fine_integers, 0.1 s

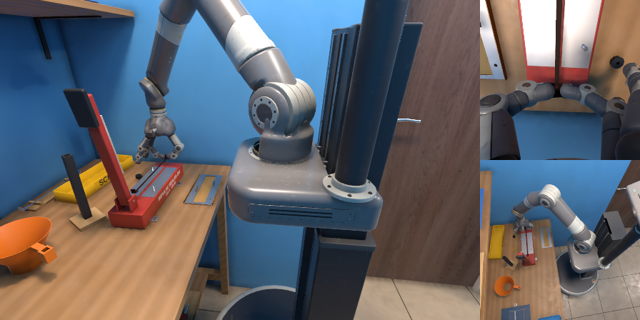R 498 -307 92, 0 0 -100, 100 -1 0, 7, tips 0 -20 157, 30 99 174, 0 10 160, -30 99 174. Base. Camera 85 561 511, 11 -90 -43, -99 -12 -1
49822,-30722,9234,-22365,-22049,-1,677,0,-1965,15714,3035,9933,17404,0,1042,16014,-3034,9945,17445,0,0,0

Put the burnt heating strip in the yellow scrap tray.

50425,-30832,9721,-22456,-22040,4,0,0,-1703,15617,3034,9728,17476,0,393,15618,-3034,9927,17466,-3,-1,0
